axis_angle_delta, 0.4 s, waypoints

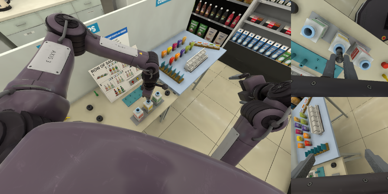R 494 -290 1191, 64 0 -77, -58 -65 -49, 110. L 454 108 984, 0 0 -100, -100 3 0, 17. Base. Camera 120 21 1581, 47 16 -87, 31 -95 0

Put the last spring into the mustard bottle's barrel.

right position: 0.0 0.0 0.0
left position: 0.2 -0.1 -0.8; rotation: 0.97 -0.11 0.22 0.1; gripper: 1.4
base: 0.0 0.0 0.0
